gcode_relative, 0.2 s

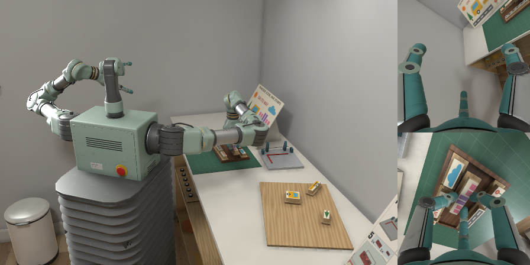R 528 -322 47, -1 -1 -100, -55 83 0, 26, tips 0 -22 147, 17 10 146, -18 11 146. L 438 191 365, 77 -52 -37, -64 -64 -43, 142, tips 0 82 147, 71 -41 147, -71 -41 147. Base. Camera -1076 -716 846, 86 31 -40, 33 -94 -1

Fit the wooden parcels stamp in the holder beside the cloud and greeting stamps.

T1 G91 G1 X0.9 Y1.3 Z-5.5 A0.0 B1.1 C0.0 S21.9
